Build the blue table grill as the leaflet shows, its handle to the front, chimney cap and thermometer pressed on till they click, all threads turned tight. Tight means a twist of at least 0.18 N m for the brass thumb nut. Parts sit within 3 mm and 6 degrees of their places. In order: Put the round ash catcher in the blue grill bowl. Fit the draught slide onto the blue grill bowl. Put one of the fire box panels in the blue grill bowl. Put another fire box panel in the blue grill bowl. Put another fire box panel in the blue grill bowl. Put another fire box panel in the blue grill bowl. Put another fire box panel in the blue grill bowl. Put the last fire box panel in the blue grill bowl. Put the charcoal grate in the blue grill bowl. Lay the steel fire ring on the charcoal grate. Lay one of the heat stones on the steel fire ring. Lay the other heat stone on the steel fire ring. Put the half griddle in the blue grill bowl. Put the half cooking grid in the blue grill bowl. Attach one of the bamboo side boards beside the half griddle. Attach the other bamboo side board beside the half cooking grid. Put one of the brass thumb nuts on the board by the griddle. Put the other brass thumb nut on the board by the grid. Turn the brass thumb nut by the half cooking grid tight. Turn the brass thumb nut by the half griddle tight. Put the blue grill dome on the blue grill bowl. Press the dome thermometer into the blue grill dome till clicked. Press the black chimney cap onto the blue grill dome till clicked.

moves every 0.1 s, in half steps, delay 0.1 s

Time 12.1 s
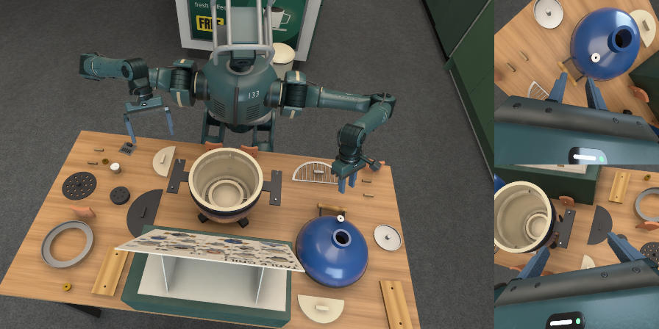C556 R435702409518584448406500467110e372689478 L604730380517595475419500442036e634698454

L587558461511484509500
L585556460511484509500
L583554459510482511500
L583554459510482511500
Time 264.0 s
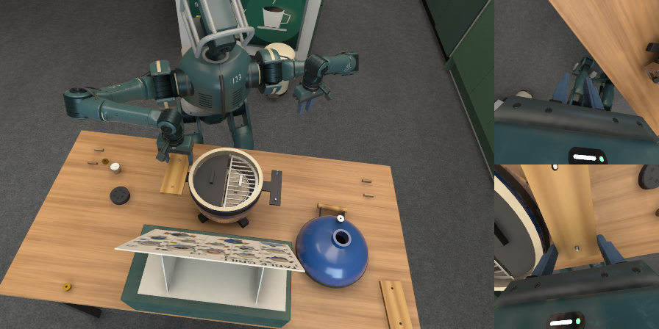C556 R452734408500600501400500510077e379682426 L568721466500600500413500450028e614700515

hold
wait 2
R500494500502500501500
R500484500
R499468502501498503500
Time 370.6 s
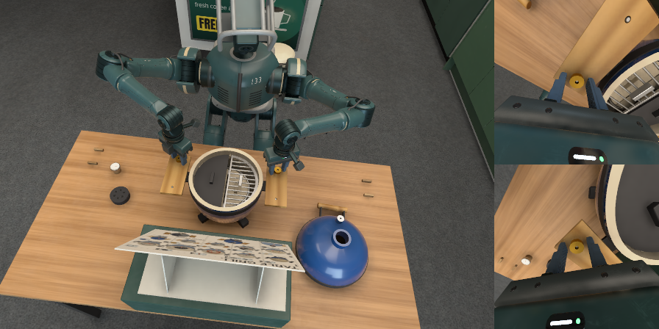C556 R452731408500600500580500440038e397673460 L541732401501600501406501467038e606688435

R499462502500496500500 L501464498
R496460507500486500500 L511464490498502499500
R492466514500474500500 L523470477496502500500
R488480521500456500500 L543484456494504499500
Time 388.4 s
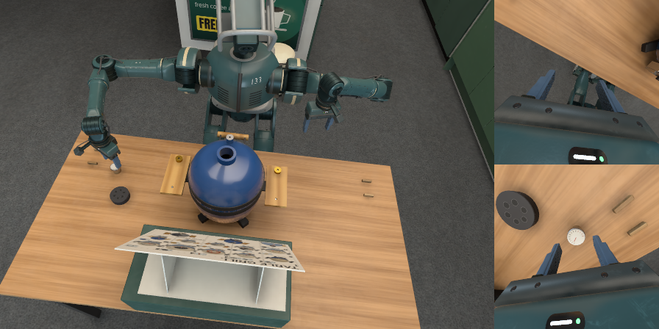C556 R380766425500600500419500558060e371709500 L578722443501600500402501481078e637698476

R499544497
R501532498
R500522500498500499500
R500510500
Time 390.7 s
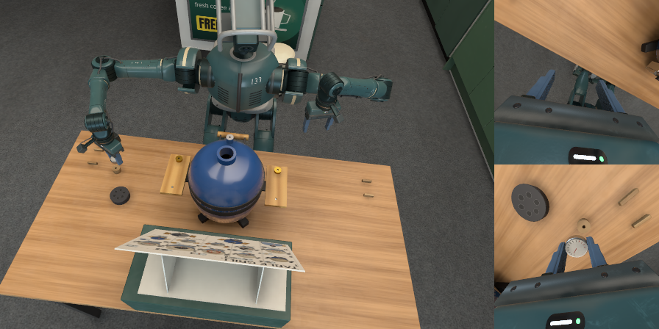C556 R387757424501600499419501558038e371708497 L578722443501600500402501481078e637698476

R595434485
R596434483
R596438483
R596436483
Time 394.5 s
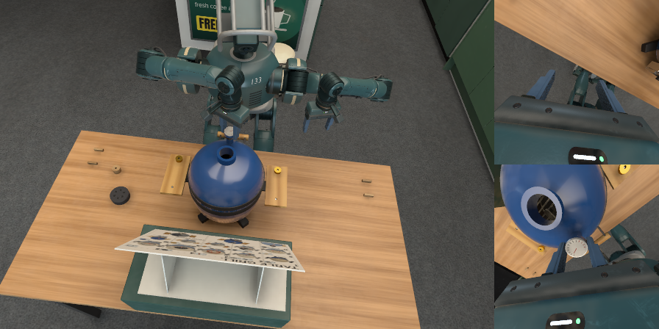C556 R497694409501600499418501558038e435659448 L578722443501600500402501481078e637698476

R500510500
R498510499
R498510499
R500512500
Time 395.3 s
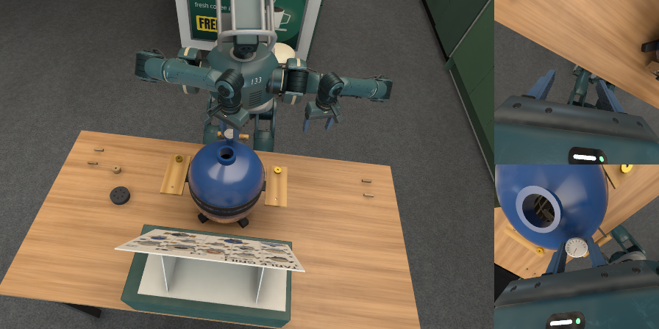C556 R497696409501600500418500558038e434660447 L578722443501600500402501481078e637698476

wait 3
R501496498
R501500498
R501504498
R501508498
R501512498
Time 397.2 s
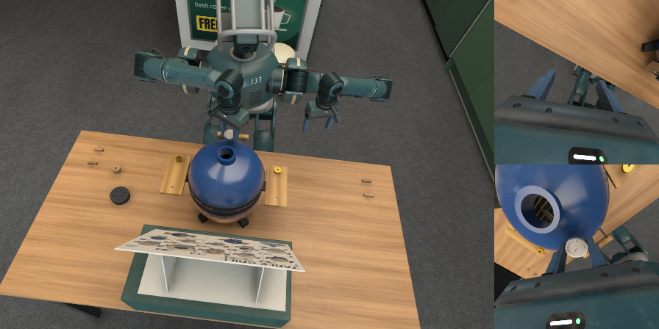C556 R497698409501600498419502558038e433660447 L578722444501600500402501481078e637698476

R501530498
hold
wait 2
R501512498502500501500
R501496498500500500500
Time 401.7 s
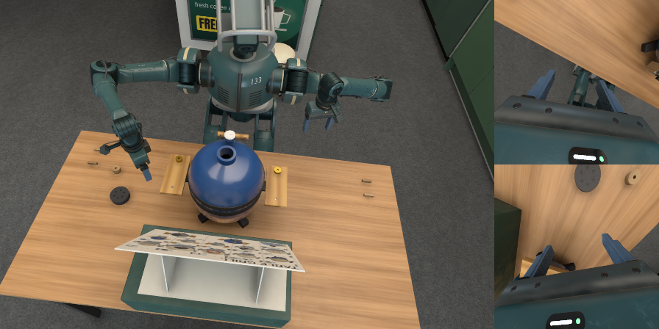C556 R419736399501600499446502584092e385687465 L578722443501600500402501481078e637698476

R417578487500512500500
R418578488500512500500
R423572488500512500500
R432564489499510502500
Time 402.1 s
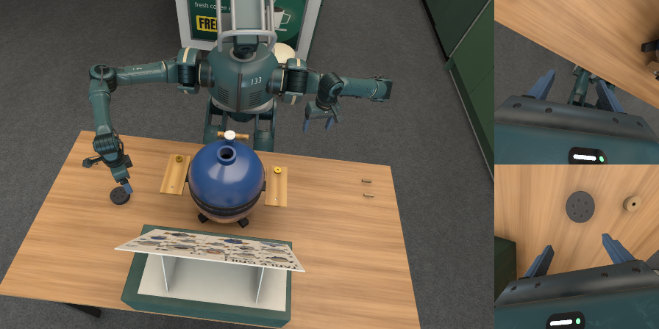C556 R400754396501600499454501589092e381695469 L578722443501600500402501481078e637698476

R450548491499506502500
R468530495500504500500
R485512498
hold
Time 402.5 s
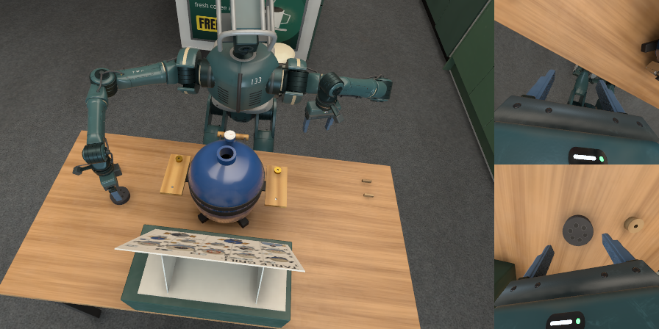C556 R391763394501600499458501591092e380699469 L578722443501600500402501481078e637698476

hold
hold
hold
R502510501
R500524500502502501500
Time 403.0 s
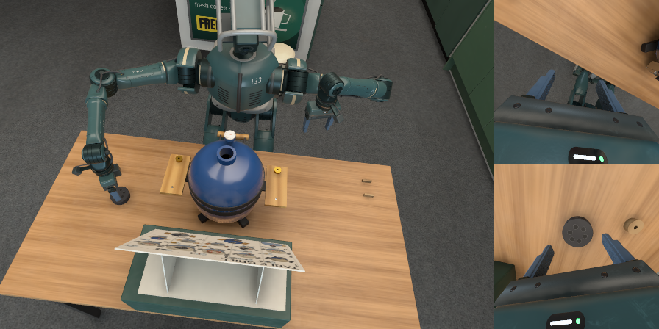C556 R390763394501600499458501591092e380699469 L578722443501600500402501481078e637698476

R499540502
R499550502501500503500
R499552502
R500546500e503508490
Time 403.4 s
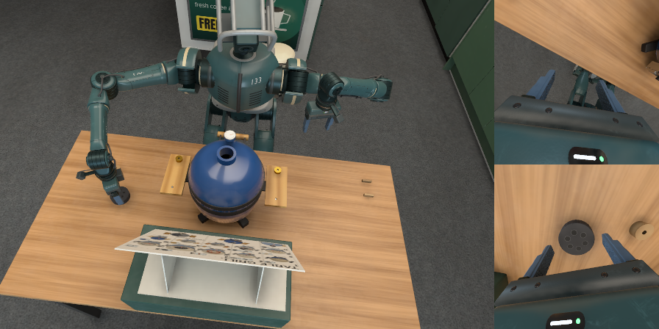C556 R390772395499600500458500591092e380702468 L578722443501600500402501481078e637698476

R500532500
R500520500
R500510500
hold
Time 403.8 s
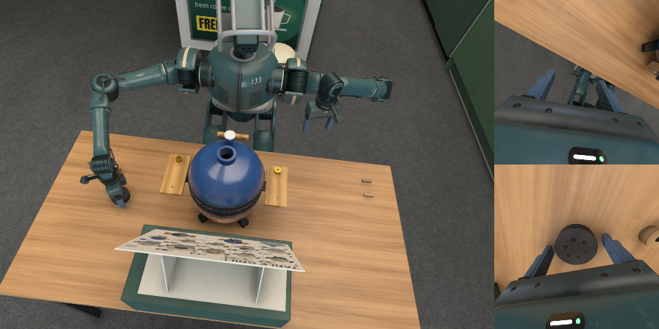C556 R390779395499600500458500591092e381704467 L578722443501600500402501481078e637698476

hold
R500500500500500500460
R500500500500500500460
R500500500500500500460
R500500500500500500460
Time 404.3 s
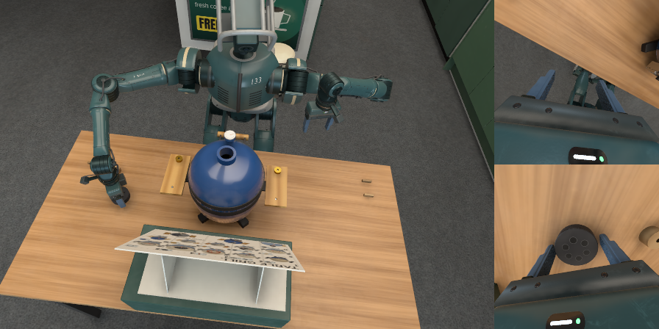C556 R390779395499600500458500591078e381704467 L578722443501600500402501481078e637698476

R500500500500500500460
R500500500500500500490
R500500500500500500490
R500500500500500500490
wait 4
R500494500
R500488500
R503474499
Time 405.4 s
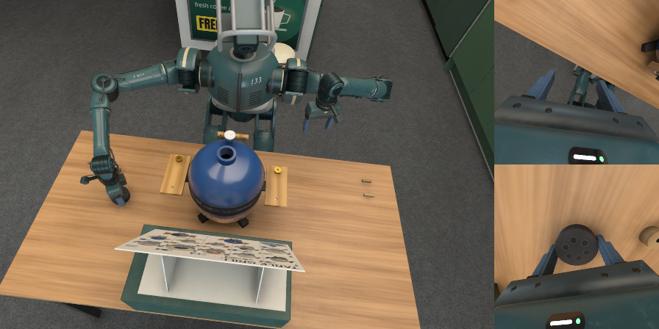C556 R390778395499600500458500591071e381704467 L578722443501600500402501481078e637698476

R507460500
R522442499
R539430498
R559420496
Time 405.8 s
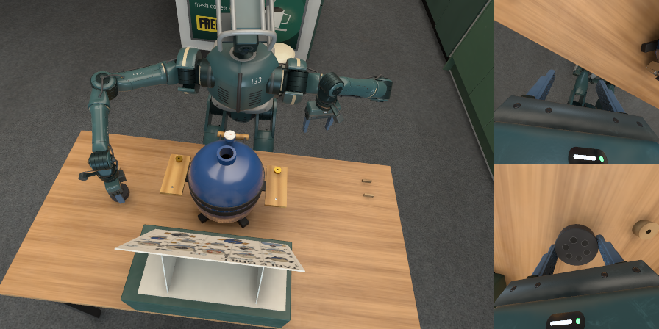C556 R393769395500600500458500591071e381700468 L578722443501600500402501481078e637698476

R573412495
R580408495e522458478
R580410495e526456476
R580410495e531456472
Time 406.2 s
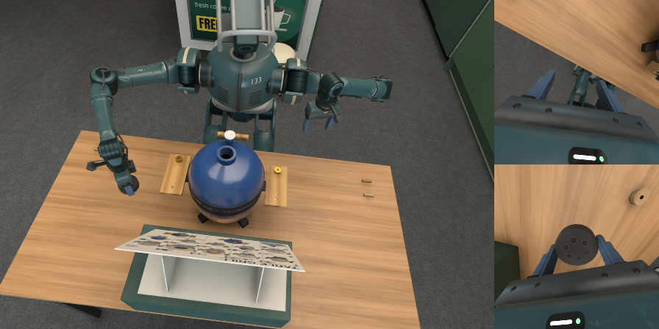C556 R409750393499600500458500591071e385692464 L578722443501600500402501481078e637698476

R580410495e536454471
R583410494
R581412493
R584414492
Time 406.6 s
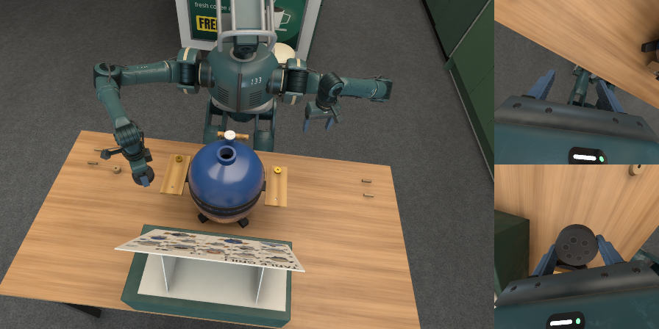C556 R425732392499600500459500591071e391684459 L578722443501600500402501481078e637698476

R585416495
R587418494
R590418494
R590418494e578452475
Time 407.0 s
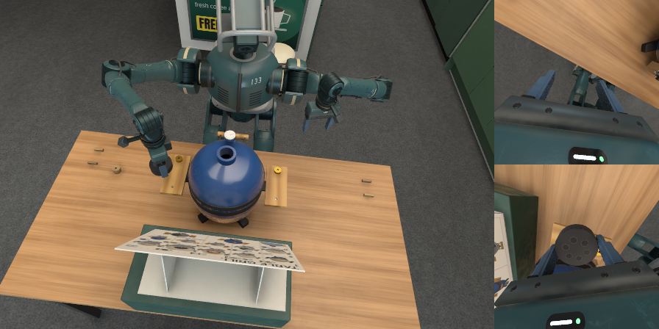C556 R447711390499600500459500591071e408673450 L578722443501600500402501481078e637698476

R590420494e586454477
R590422494e594462480
R593428493500500500500e603468480
R596438492
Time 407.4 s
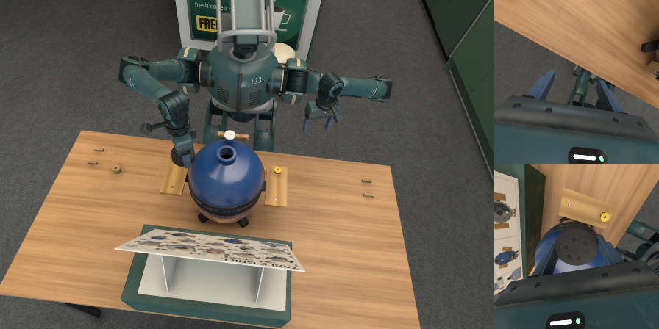C556 R464696389500600500459500591071e423665446 L578722443501600500402501481078e637698476

R591456492
R571482494
R549506497
R524516498
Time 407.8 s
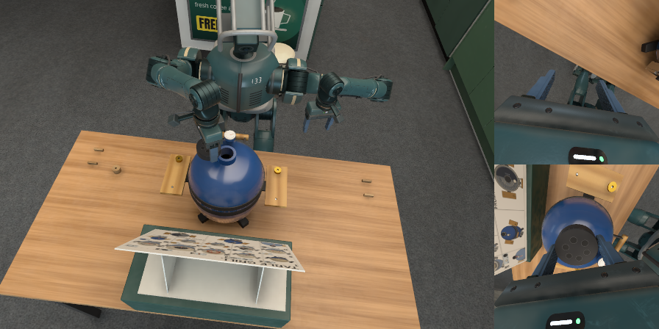C556 R484687387499600500459500591071e444662443 L578722443501600500402501481078e637698476

R508516498
R500510500
hold
hold
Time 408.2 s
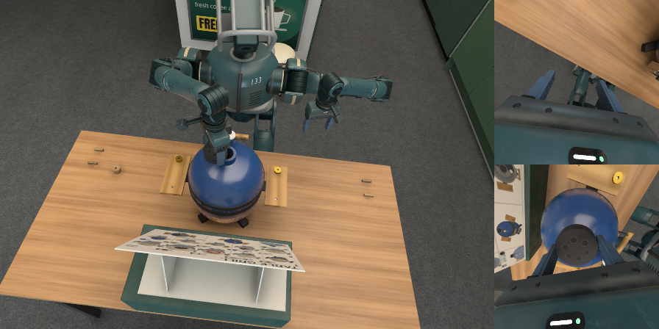C556 R487690387499600500459500591071e445663442 L578722443501600500402501481078e637698476

R500498500
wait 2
R507500504
R516502508
R528502512
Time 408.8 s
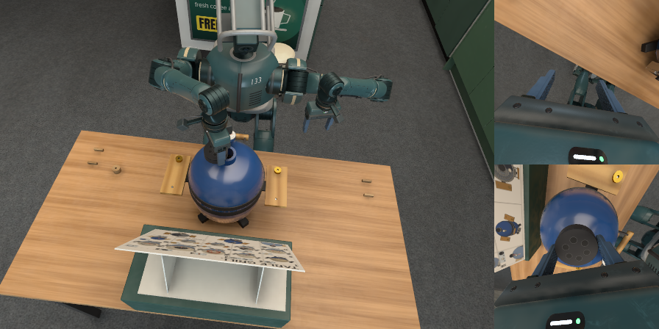C556 R488690388499600500459500591071e445663442 L578722443501600500402501481078e637698476

R533504515
R529504513
R520502510
R509500505
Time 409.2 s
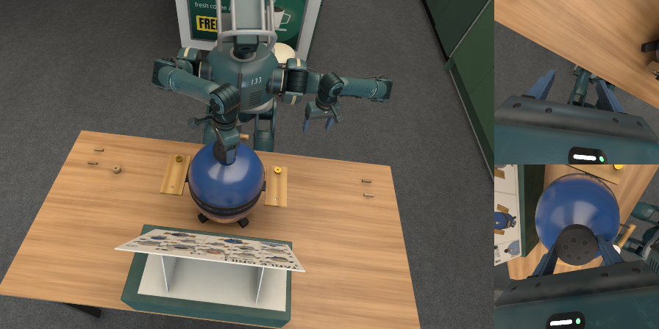C556 R494691390499600500459500591071e447663442 L578722443501600500402501481078e637698476

R503498502
hold
hold
R498500499
R498502499
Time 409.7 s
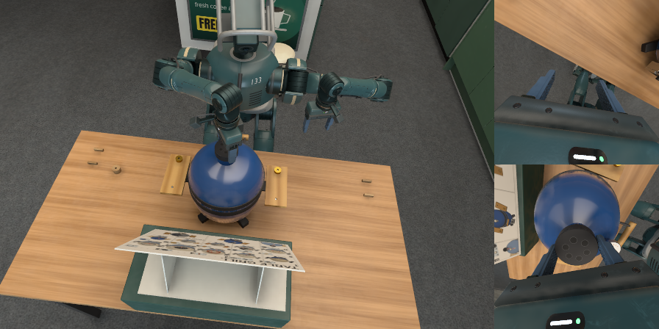C556 R495691390500600500459500591071e448663443 L578722443501600500402501481078e637698476

R499504502501498503500
R499506502
R500508500500500500500
R500510500
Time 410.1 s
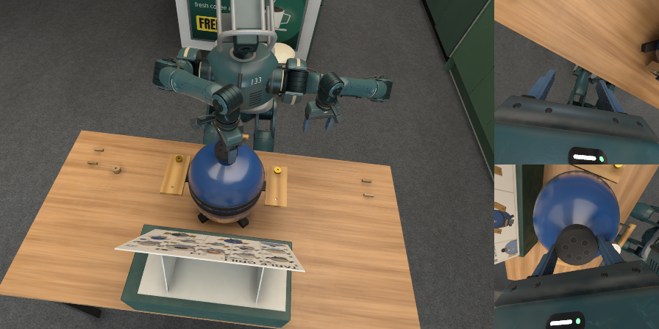C556 R495693390498600500458499591071e448664442 L578722443501600500402501481078e637698476

R500508500
R500508500
R500508500
R499508502
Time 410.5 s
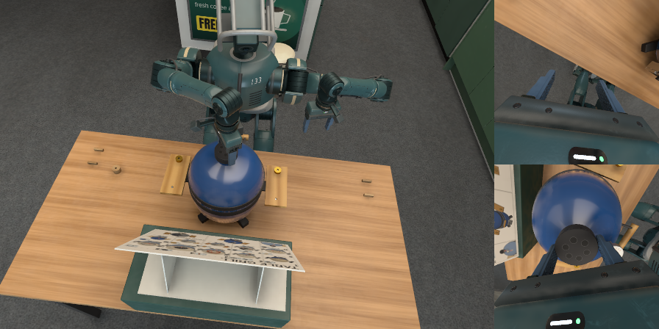C556 R495695390499600500458500591071e446664442 L578722443501600500402501481078e637698476

R499508502
R500508500
R500508500
R500508500
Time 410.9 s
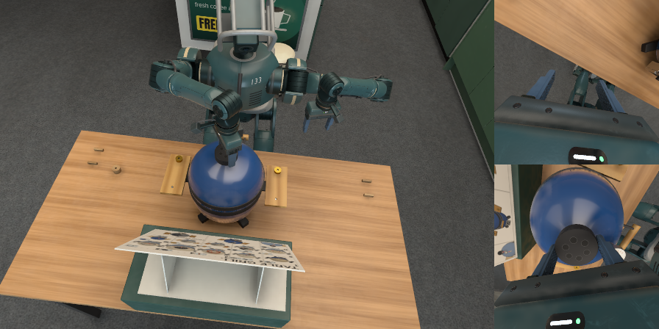C556 R495697390499600500458500591071e445665441 L578722443501600500402501481078e637698476

R500512500
R498518499
R498522499
R498526499
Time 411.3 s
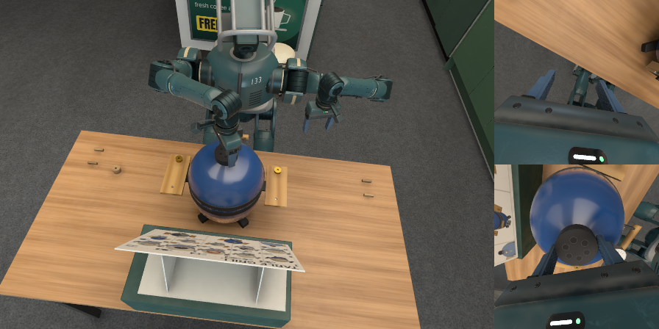C556 R495697390500600499458501591071e444665441 L578722443501600500402501481078e637698476

R498528499
R498500499500500500500
R498500499502500501500
hold
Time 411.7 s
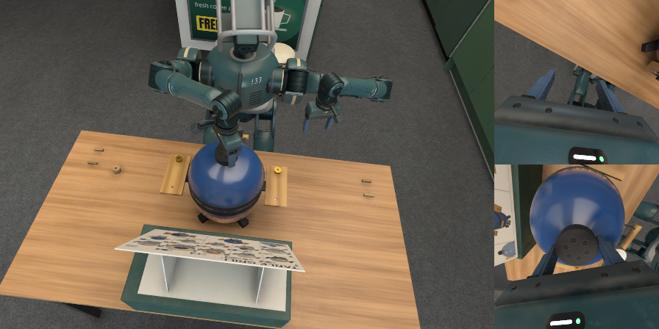C556 R495698390500600499458501591071e444665441 L578722443501600500402501481078e637698476

hold
hold
hold
R497498501
R497496501
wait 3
R497498501502500501515
hold
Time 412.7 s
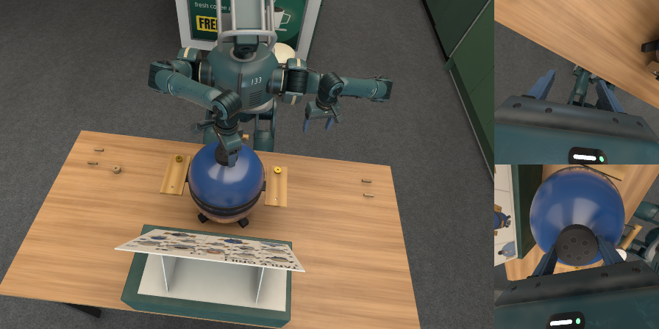C556 R495698390500600499458501591071e444665441 L578722443501600500402501481078e637698476

hold
hold
hold
hold
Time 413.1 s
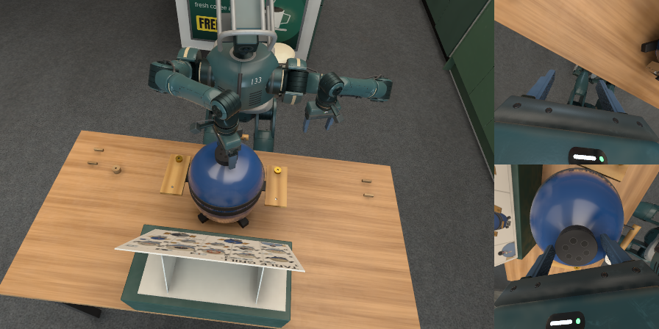C556 R495697390499600500458500591086e444665441 L578722443501600500402501481078e637698476

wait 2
R500492500
R500482500
R500466500
R497456505500498500500
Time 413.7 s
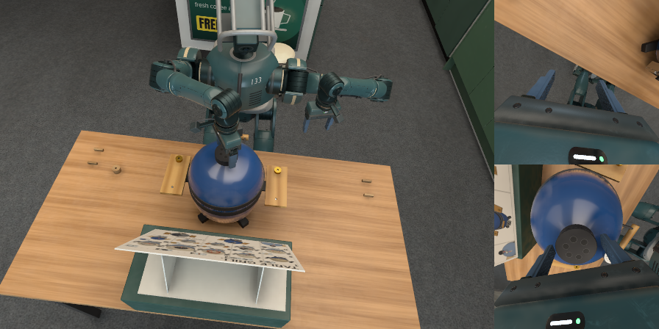C556 R495695390499600500458500591086e445665442 L578722443501600500402501481078e637698476

R482458517499494502500
R464468532499488502500e463468527
R441486551500482500500e418468535
R426502568500476500500e390476546
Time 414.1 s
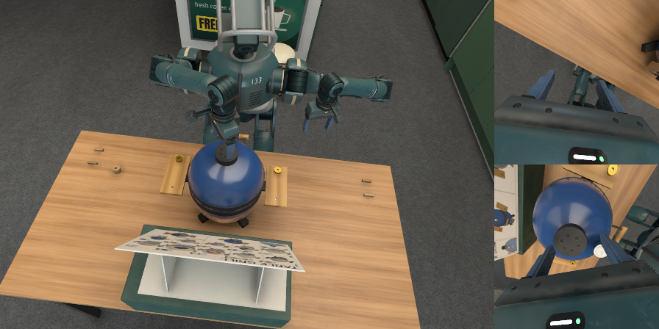C556 R491687394498600499454500589086e444660445 L578722443501600500402501481078e637698476

R417518576500472500500e382486553
R416532578503472499500e385504552
R416542578503474499500
R418550574502474501500
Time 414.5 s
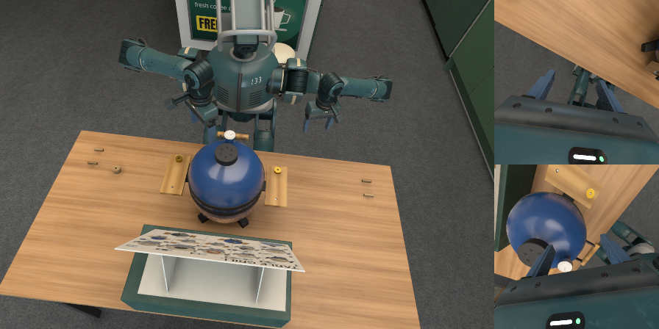C556 R473690410499600499437500578086e418657456 L578722443501600500402501481078e637698476

R419552573502472501500 L500500500
R419552573502472501500e408548556
R418554574502474501500e412554564
R418554574502474501500e419564568
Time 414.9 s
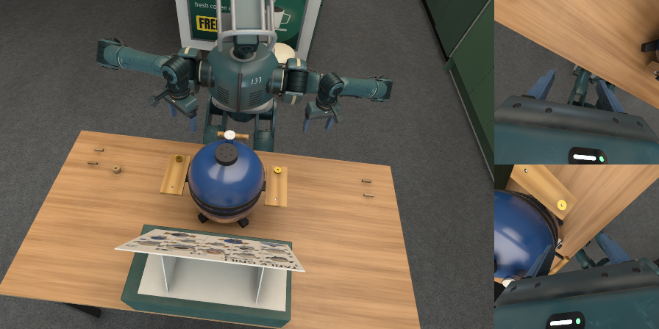C556 R455702427499600500422500563086e396667468 L578722443501600500402501481078e637698476

R417554576502474501500e426572572
R418552574502474501500e434578579
R424550568500474500500
R431546561502478501500
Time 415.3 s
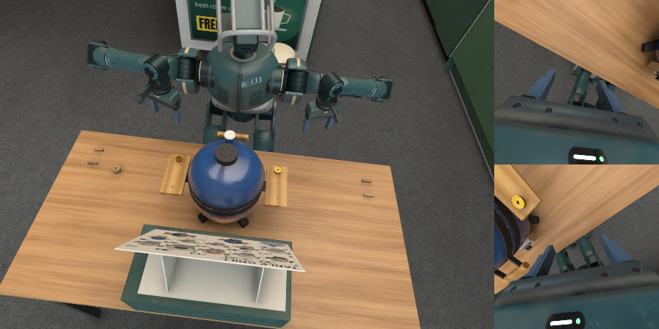C556 R437713444500600500411500546086e379682484 L578722443501600500402501481078e637698476

R450534544502484501500
R468522530502490501500
R486508512501496503500
R495502501
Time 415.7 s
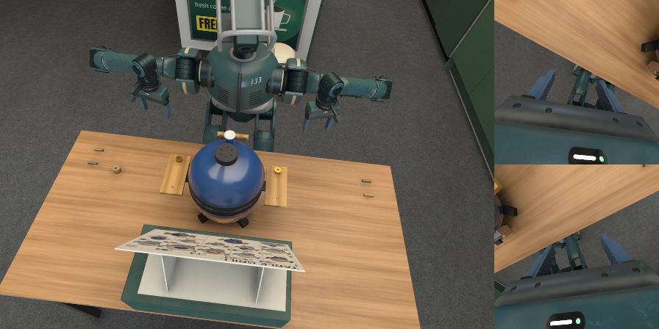C556 R426721454500600500406500534086e373697497 L578722443501600500402501481078e637698476

hold
R500500500
hold
hold
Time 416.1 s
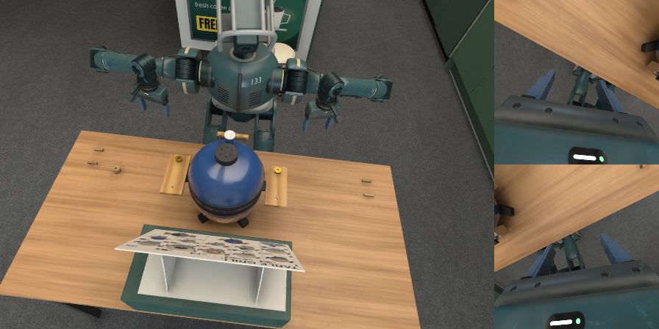C556 R426721455499600500406499534086e372697498 L578722443501600500402501481078e637698476

hold
hold
hold
hold
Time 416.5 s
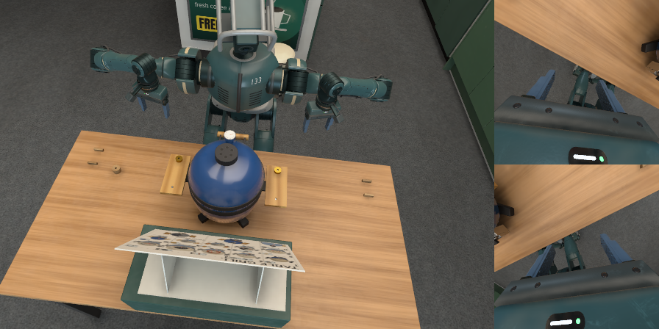C556 R426721455499600500406499534086e373697498 L578722443501600500402501481078e637698476

done
